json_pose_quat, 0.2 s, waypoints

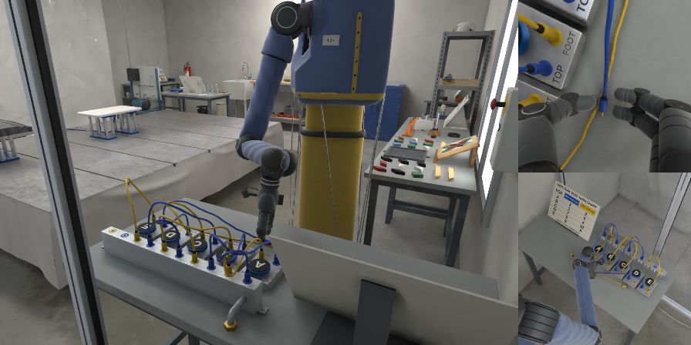R 678 -252 32, 6 -11 -99, -100 -2 -5, 25, tips 0 -24 159, 15 23 160, -15 23 160. Base. Camera 1641 -108 605, -93 -15 -34, -16 99 0
{"arm": {"position": [0.678, -0.252, 0.032], "rotation": [0.021, 0.712, -0.699, 0.060], "gripper": 0.025, "thumb": [0.000, -0.024, 0.159], "index": [0.015, 0.023, 0.160], "middle": [-0.015, 0.023, 0.160]}, "base": [0.000, 0.000, 0.000]}

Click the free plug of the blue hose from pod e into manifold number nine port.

{"arm": {"position": [0.679, -0.254, 0.014], "rotation": [0.019, 0.710, -0.701, 0.065], "thumb": [0.000, -0.025, 0.158], "middle": [-0.015, 0.024, 0.160]}}
